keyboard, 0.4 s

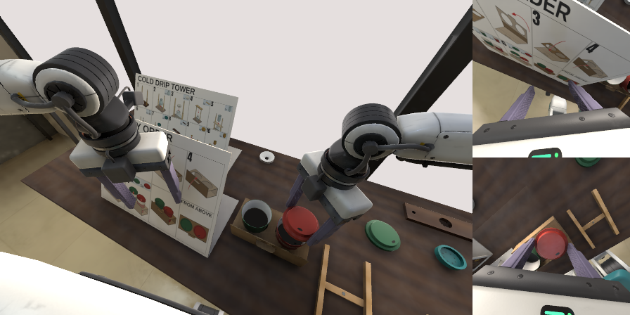R 155 413 187, -10 99 -3, 30 0 -95, 86. L -180 353 208, 0 100 0, 99 0 13, 89. Base. Camera 541, 0 73 69, 100 0 0

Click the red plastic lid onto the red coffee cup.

R> a10 f16 s3 k1 j3 x13
